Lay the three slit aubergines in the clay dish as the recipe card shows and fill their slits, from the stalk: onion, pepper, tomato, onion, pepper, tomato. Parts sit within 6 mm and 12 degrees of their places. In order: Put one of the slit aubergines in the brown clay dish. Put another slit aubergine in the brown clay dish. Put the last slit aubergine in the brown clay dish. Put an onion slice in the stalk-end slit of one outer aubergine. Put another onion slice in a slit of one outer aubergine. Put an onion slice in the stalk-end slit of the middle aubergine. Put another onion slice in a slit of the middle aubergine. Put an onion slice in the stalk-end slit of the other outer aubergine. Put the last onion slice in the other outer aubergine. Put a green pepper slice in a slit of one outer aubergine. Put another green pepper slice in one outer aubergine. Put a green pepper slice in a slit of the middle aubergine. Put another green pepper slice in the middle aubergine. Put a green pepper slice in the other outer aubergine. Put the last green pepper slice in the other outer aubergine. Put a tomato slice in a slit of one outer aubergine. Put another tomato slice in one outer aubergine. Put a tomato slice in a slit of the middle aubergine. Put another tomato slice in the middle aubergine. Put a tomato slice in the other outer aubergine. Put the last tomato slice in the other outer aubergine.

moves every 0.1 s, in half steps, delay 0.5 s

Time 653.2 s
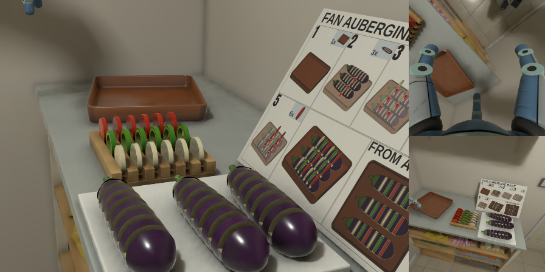C519 R406520517500600500434500575142t500418647i571541647m429541647e339422476

hold
B502498497
B509493489
B517485478
B525478467
B531472459
B535468454
B537466450
B538465449
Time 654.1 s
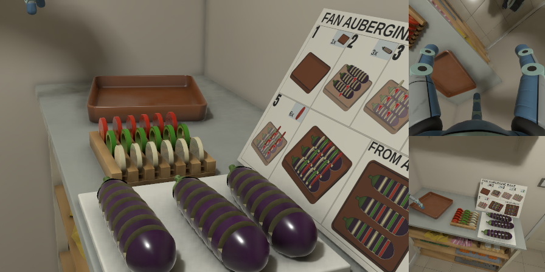C519 R411520514500600500436500577142t500418647i571541647m429541647e344422475

B537466450
B533470455
B528475462
B522481471
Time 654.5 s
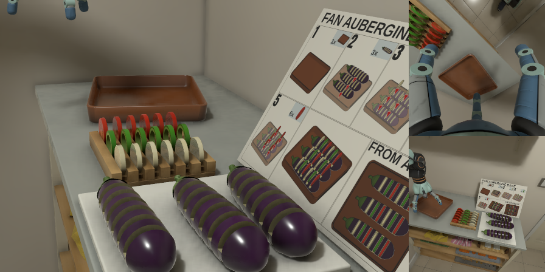C519 R439520499500600500447500585142t500418647i571541647m429541647e366422469

B514487481
B506494491
hold
hold
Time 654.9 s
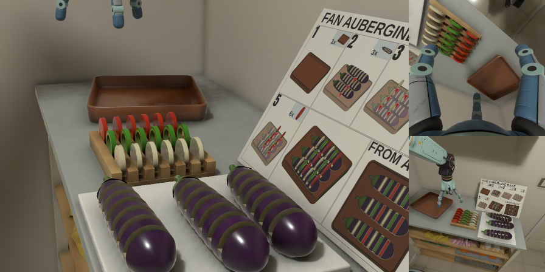C519 R464521479500600500459500591142t500418647i571541647m429541647e387422461

hold
hold
hold
hold
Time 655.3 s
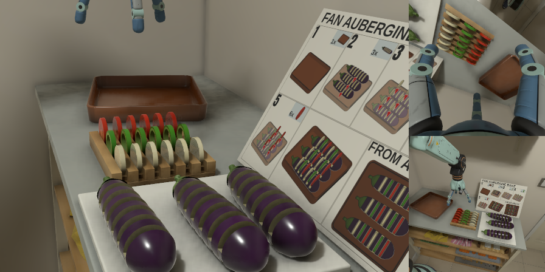C519 R469521474500600500463500593142t500418647i571541647m429541647e392422458

hold
R505500477498510500500t500511500i491495500m509495500
R512504452496524499500t500512500i490494500m510494500
R521510427494536499500t500511500i490495500m510495500
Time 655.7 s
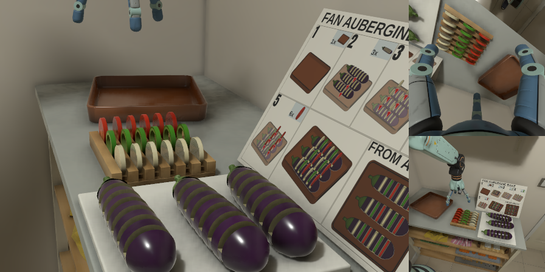C519 R469521474500600500463500593142t500418647i571541647m429541647e392422458

R525516408492546499500t500507499i491495499m509495499
R529522396490552499500t500506500i491495500m509495500
R530530389490556499500t500505500i491494500m509494500
R530538387488558500500t500506500i490494500m510494500
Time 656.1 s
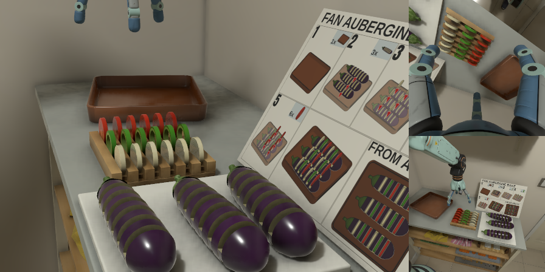C519 R470521469500600499471501596130t500427647i564537647m436537647e393422457

R530544389488558501500t500507500i496498500m504498500
R531550391488558503500t500508500i496498500m504498500
R529554396490556503500t500508500i498499500m502499500
R527558398490556503500t500503500i489494499m511494499
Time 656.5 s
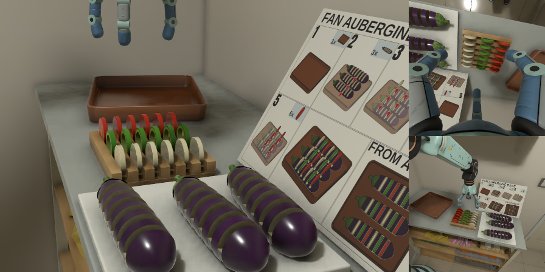C519 R476526447499600493508507599109t500435647i553531647m447531647e400425452

R527562398491558505500i499499500m501499500
R528566400491558507500i498498500m502498500
R528568404491556507500t500502500i504502500m496502500
R524560416495544505500
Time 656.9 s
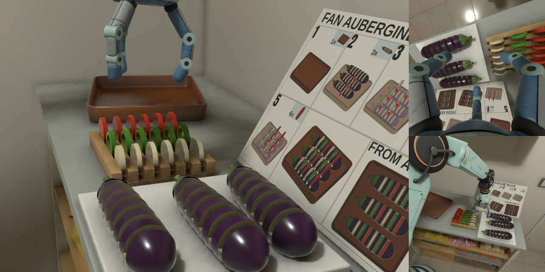C519 R483536423491599487549515586094t500444647i547527647m453527647e413434444

R516550435496530502500
R509530463496516500500
R504512485
R501502496
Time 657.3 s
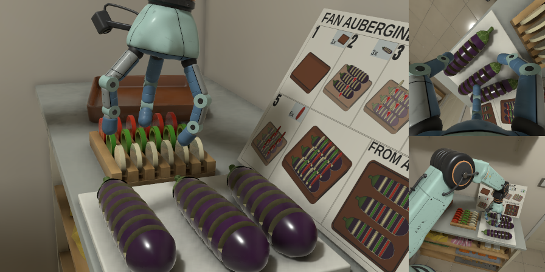C519 R489550402480597488580524556088t500445647i544525647m456525647e427450432

R500500498500500500500
R500500500
hold
hold
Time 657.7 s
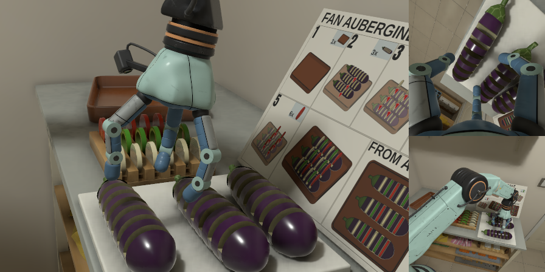C519 R491557392477597489587526543089t500447647i546526646m454526646e432460426

hold
R491530495
R485558492
R483562492
R485552494
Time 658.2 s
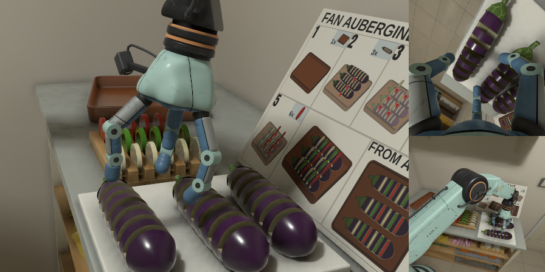C519 R491557392477597489587526543089t500447647i546526646m454526646e432460426

R491536495
R496520499
R498508500
hold
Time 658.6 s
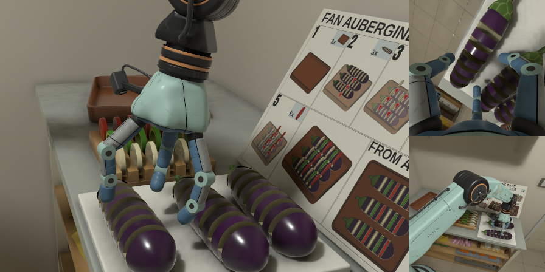C519 R489567391476597489587526543089t500447647i546526646m454526646e434463424

R500500500
hold
Rt500505500i495498500m505498500
hold
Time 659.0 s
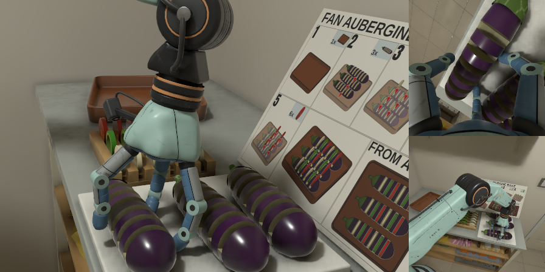C519 R487572390477597489587526543089t500447647i546526646m454526646e435465424

Rt500505500i496497500m504497500
Rt500505500i496497500m504497500
Rt500505500i496497500m504497500
Rt500499500i496498500m504498500
Rt500499500i496498500m504497500
Ri496498500m499500500
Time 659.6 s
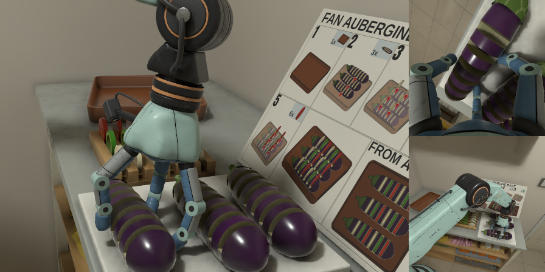C519 R487572390477597489587526543080t500452647i541524646m459524646e435465424

Ri496497500m499500500
Ri499499500m501499500
Rt500506499i495496499m507496499
Rt500511498i490493497m513492497
Rt500513498i486491497m515491497
Rm512492497
Rt500515498i491492498m510490498
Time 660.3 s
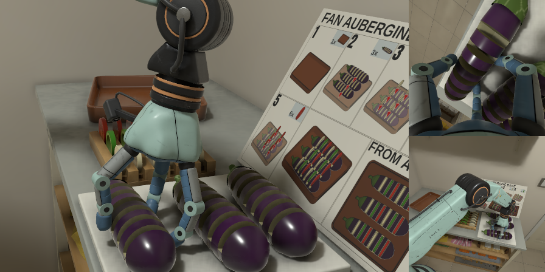C519 R488572390477597489587526543075t500451647i537522647m461523647e435465424

Ri494493498m508489497
Ri495493498m508488497
R500494500
R500464500t500513498i496492498m507487497
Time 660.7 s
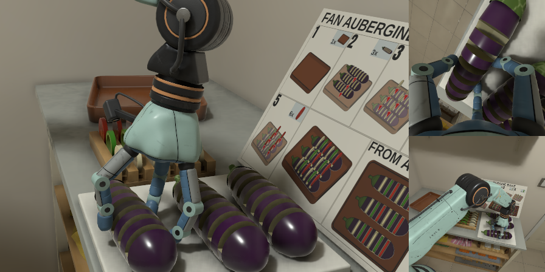C519 R487572390477597489587526543064t500453646i529519645m469522646e435465424

R499434504
R495428523
R490440548500502500500i497492498m506487497
R485464576500504502500
R480486597500504502500
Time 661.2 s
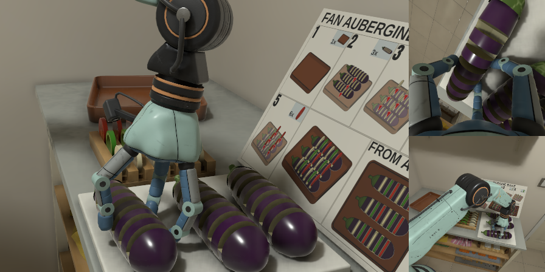C519 R487571390476597489587526543063t500454647i529519645m469521646e434463424

R477496608500506502500
R477498608500506500500i499492499m506487497
R477498608502506500500
R477498610502506500500
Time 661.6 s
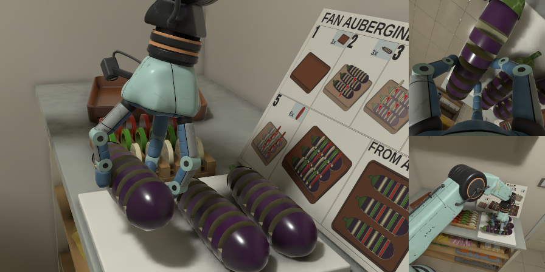C519 R486557397477597489587525542063t500453647i529518645m468520646e429453430

R477498610500506502500
R477500608500506502500
R477500608502506502500i499491499m505488498
R477498608502506500500
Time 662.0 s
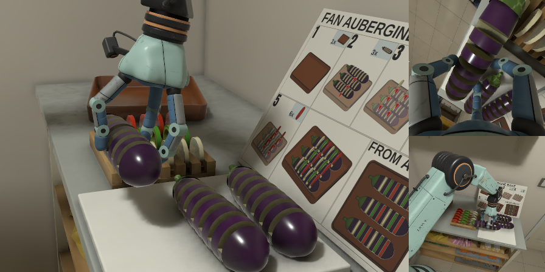C519 R481556421477597490589526538063t500453647i529518645m468519646e425446442

R477498608502506500500
R477500608
R477500610502506502500
R479498607500506500500
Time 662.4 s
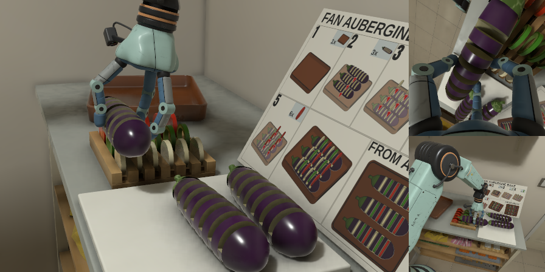C519 R475556444476597490590526534063t500453647i529517645m468519646e422442453

R479498607500506500500
R477498610502506500500
R477500608502506502500
R477500608502506502500
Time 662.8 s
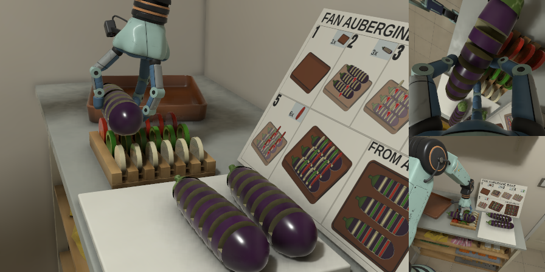C519 R470557468476597492592526531063t500453647i529517646m468519646e419441463

R477500610502506500500
R475498608502506500500
R475498608502506500500
R477500608502506500500
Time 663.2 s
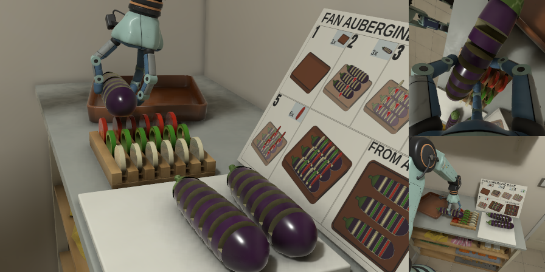C519 R465556492476597493593526526063t500453647i529517646m468519646e417442473

R479500609
R479502605500504502500
R479510593500506500500
R483518573502506500500
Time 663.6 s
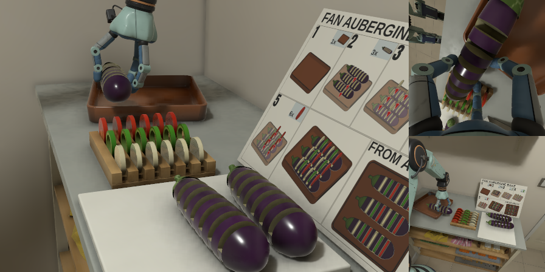C519 R460556516475597494594526522063t500453647i529517646m468519646e416446484

R491516541
R498510512
hold
hold
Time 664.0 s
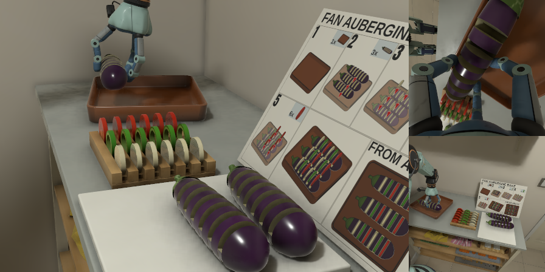C519 R455557539475597494595526519063t500453647i529517646m469519646e415452495

R502500500
hold
hold
hold
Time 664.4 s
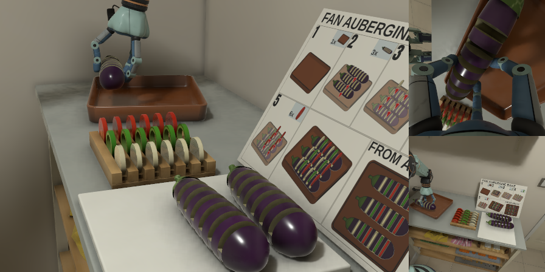C519 R453560546475597496595526517063t500453647i529517646m469519646e415455498

R501506494500504500500
R505516489502510500500
R505528491
R501538496
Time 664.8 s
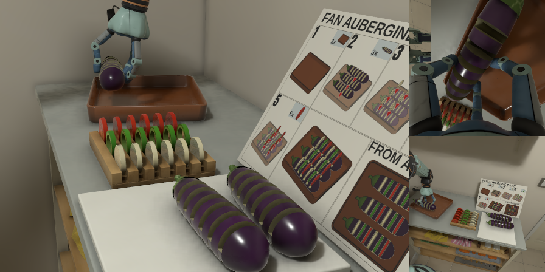C519 R453560546475597496595526517063t500453647i529517646m469519646e415456498

R500542500
R500538500
R500528500
R500516500t500511498i499496499m505493498
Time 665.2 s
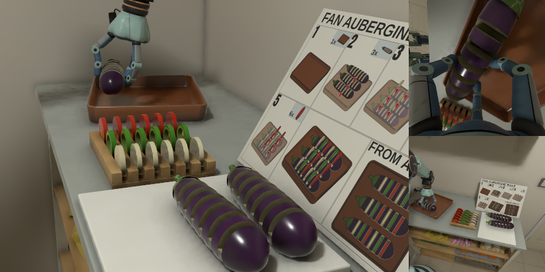C519 R454564545475597498596525513063t500453647i529517646m469519646e416456497

R500508500t500504500i500498500m501497500
Rt500499500i501500500m499500500
Rt500497500i503501500m497501500
Rt500495500i505502500m495502500
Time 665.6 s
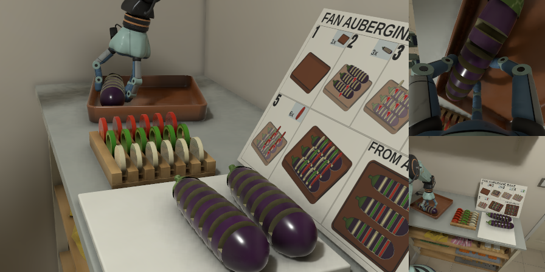C519 R454572545475597498596525513063t500453647i529517646m469519646e418461499

Rt500492500i516508500m486506500
Ri515508500m485506500
Rt500499500i510506500m490504500
Rt500504500i503502500m498501500
hold
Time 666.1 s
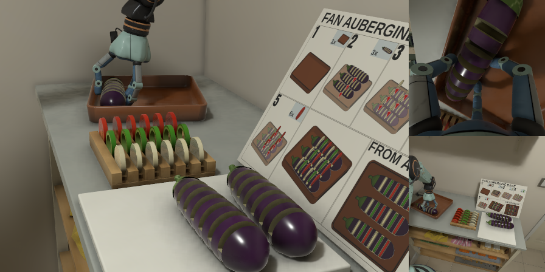C519 R454573545475597498596525513068t500449647i531518646m467521646e419461499

hold
hold
R500498500
R502494500
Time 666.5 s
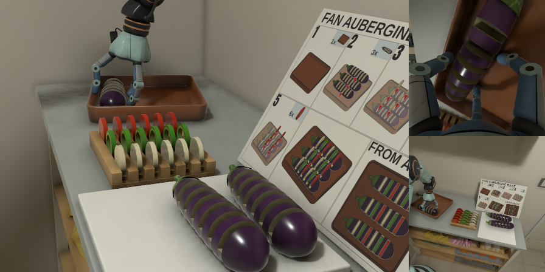C519 R454573545475597498596525513091t500444647i545525646m454526646e418461499

R502490500
R502492500
hold
hold
R504482501
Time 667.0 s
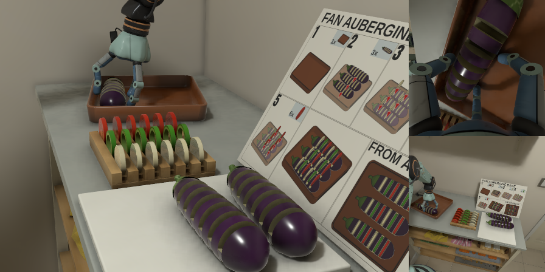C519 R454573545475597498596525513087t500448647i545525646m455526647e418461499

R508464501
R506454499
R506452497t500499500i501501500m499501500
R511450478500504500500
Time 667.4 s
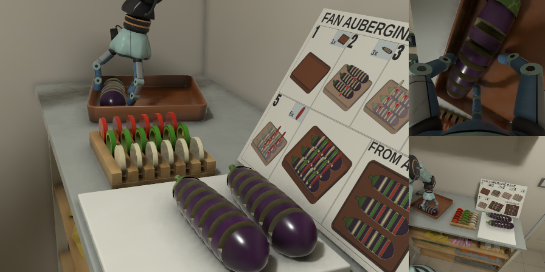C519 R454571545475597498596525513087t500448647i545525646m455526647e418461499

R521452455502508498500
R531468426503512496500
R539486406503516494500
R542496400503518494500
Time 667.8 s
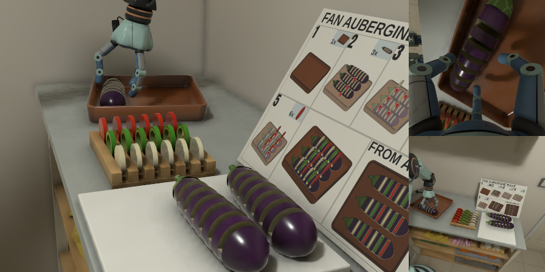C519 R455564545475597498596525513087t500448647i545525646m455526647e417457497

R544500398503518494500
R544500398503516492500
R544500400503516492500
R544500400503518492500
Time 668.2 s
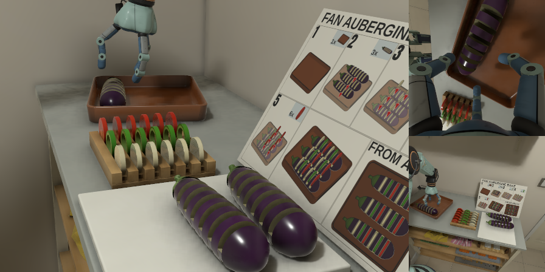C519 R461556533477597502597523507089t500447647i545526646m454527647e416448487

R544500398503518492500
R544498398501518492500
R544500400501518490500
R542500400501516490500
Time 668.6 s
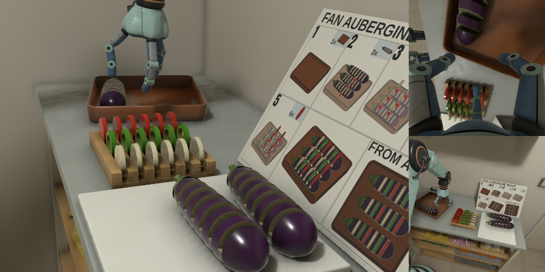C519 R471555511483598508598517494089t500447647i545526646m454527647e418443475

R542500398501518492500
R542500400501518492500
R544500400501518490500
R544500400501518490500
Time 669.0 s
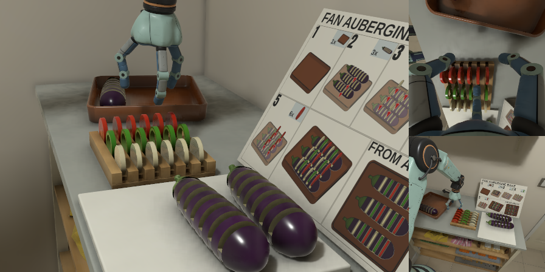C519 R481555489490599512597512481089t500447647i545526646m454527647e420442464

R542500400499516490500
R542500400499518490500
R542500400499518490500
R544500400499518492500
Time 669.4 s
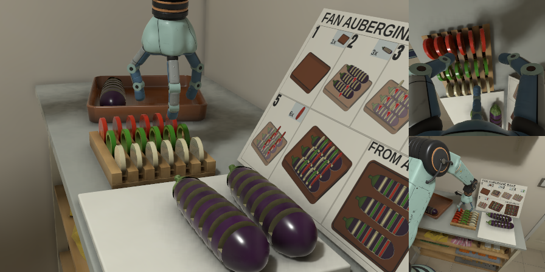C519 R490555467499599514595506468089t500447647i545526646m454527647e422442453

R544500400499518492500
R544502400499518490500
R542500400499516490500
R542500400499518490500
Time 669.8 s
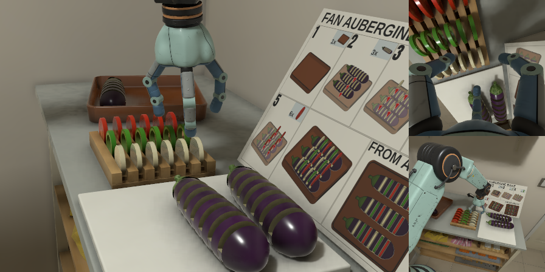C519 R500555445508599515590500456089t500447647i545526646m454527647e425445443

R540502404499518490500
R536508415497514490500
R529512430497512492500
R517512458
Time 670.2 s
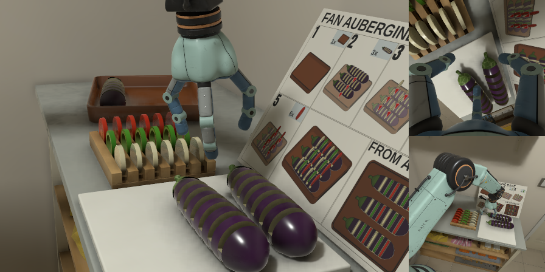C519 R510555423515598513583494444089t500447647i545526646m454527647e429452433

R506508485
R502504498
R500502502500502498500
hold
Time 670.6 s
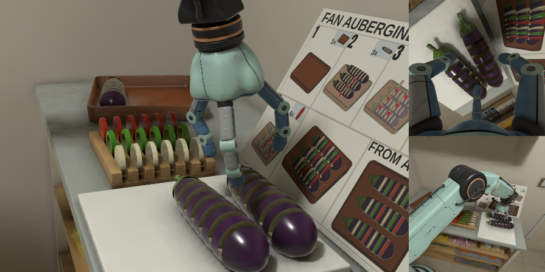C519 R519556403523597510575489435089t500447647i545526646m454527647e432460424

R500500500
hold
hold
R506526503
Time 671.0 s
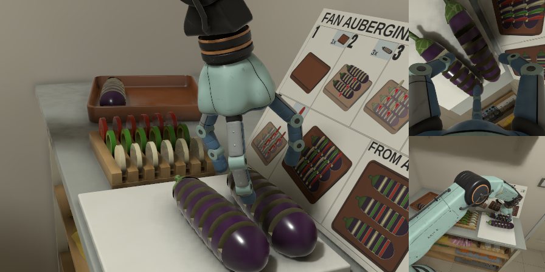C519 R521558399524597509574488434089t500447647i545526646m454527647e432461423

R511552509498498502500
R513560508
R513552506
R508538503m498499500
R506520499m498499500
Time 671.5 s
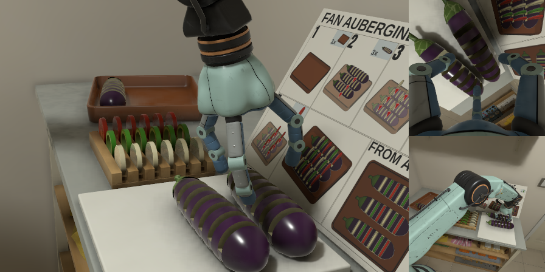C519 R521560400525596509573487433089t500447647i545526646m454527647e433463423

R502508500
hold
hold
hold
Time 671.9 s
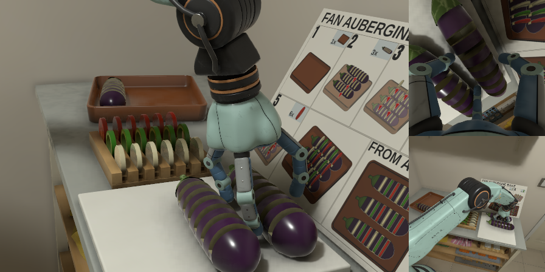C519 R524571401523597508574488434089t500447647i545526646m455527647e437470423

Rt500505500i495497500m504497500
hold
Rm504498500
Rt500505499i496497500m504498500
Rt500505500i496498500m504498500
Rt500505500i500500501m504498500
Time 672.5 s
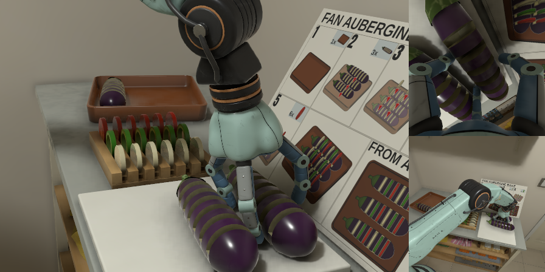C519 R524572401524597508574488434089t500447647i545526646m454526647e437471423

Rt500505500m500501500
Rt500501500i499499500m501500500
Rt500504499i492495499m506497499
Rt500508498i485492497m512493498
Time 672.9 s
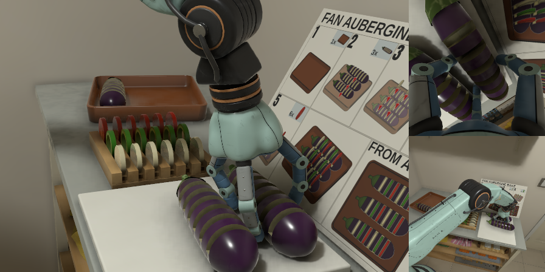C519 R524572401524597509574488434077t500455647i541523646m459523647e437471423

Rt500511498i483490496m515492497
Rm512495498
hold
Rm511499498
Ri484490496
Rm511500498
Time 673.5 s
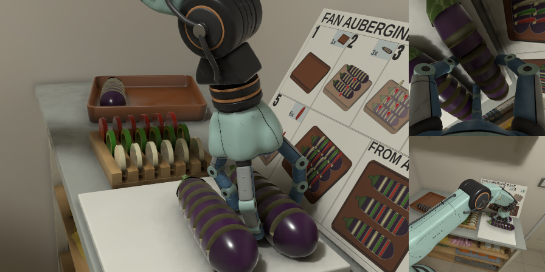C519 R524572401524597508574488434071t500458646i540523647m463520646e437471423

Ri485490497
R500488500
R500468500
R500448500i485491497m511501498
R498438500
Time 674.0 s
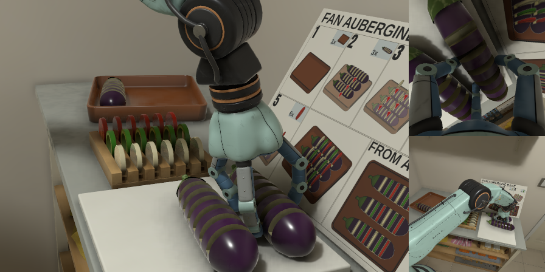C519 R524572401524597508574488434067t500461646i539523646m465518646e437471423

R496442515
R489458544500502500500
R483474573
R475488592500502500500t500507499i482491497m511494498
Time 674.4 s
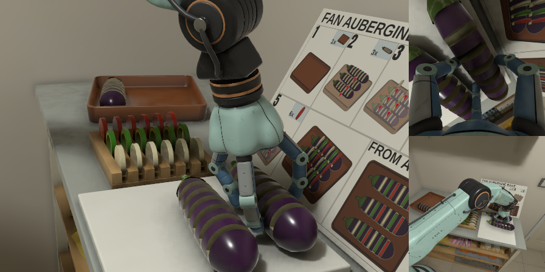C519 R524567401524597508574488434067t500461646i540522646m465519646e436468423

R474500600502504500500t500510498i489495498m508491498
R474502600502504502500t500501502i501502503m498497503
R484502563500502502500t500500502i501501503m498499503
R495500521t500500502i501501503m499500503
